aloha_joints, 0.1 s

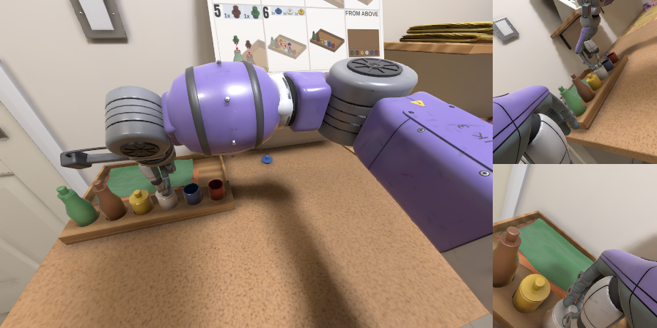R joints 138 14 -95 101 -117 79 -95, 556 74 89, 1 2 -100, 99 10 1, 6, tips 15 34 125, 24 55 125, 6 56 126, -11 43 56. L joints 126 110 -89 111 137 -53 -60, 414 389 98, 24 -24 -94, -66 67 -34, 51, tips 15 -14 124, 21 -80 125, 4 -80 125, -13 -81 122. Torso joints 253. Base. Head -17 36. Camera 214 -26 370, 77 -24 -59, -29 -96 0
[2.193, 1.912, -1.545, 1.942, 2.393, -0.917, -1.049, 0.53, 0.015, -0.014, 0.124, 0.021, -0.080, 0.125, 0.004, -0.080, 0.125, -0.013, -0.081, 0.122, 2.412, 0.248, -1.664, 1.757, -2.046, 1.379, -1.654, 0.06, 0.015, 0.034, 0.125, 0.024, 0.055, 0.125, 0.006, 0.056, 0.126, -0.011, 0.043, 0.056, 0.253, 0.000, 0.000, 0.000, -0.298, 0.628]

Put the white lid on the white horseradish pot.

[2.194, 1.912, -1.545, 1.942, 2.393, -0.917, -1.049, 0.53, 0.015, -0.014, 0.124, 0.021, -0.079, 0.125, 0.004, -0.080, 0.125, -0.013, -0.080, 0.122, 2.408, 0.246, -1.667, 1.757, -2.051, 1.377, -1.651, 0.00, 0.015, 0.043, 0.122, 0.023, 0.051, 0.124, 0.006, 0.051, 0.123, -0.011, 0.043, 0.056, 0.253, 0.000, 0.000, 0.000, -0.297, 0.628]
